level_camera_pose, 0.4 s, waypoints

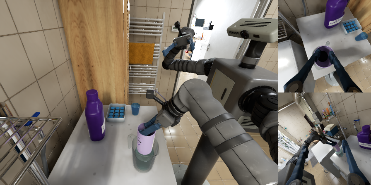R 199 127 656, -41 21 -89, -81 37 46, 124. L 48 393 374, -47 85 24, 45 0 89, 31. Camera 627, 3 50 86, 100 -5 0
R550532414459521411419537546124 L512598344453585524545500589031

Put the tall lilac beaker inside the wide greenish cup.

L512620343453585524545500589036
